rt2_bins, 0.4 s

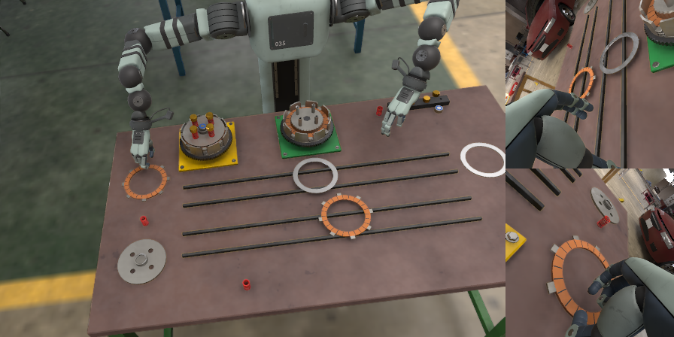R 420 -503 25, -1 0 -100, 97 -25 -1, 14, tips 14 20 90, 14 57 91, 5 36 62, -8 34 55. L 481 246 123, 6 2 -100, -67 74 -3, 74, tips 12 4 105, 20 -83 105, 5 -83 105, -8 -34 56. Base. Camera 1333 -166 1052, -63 -1 -78, 9 99 -9

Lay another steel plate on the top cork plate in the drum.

0 128 128 128 128 128 128 212 128 129 128 128 130 128 129 128 128 128 128 128 162 195 118 126 131 181 20 128 128 128 128 128 128 128 128 128 128 128 128 128 128 128
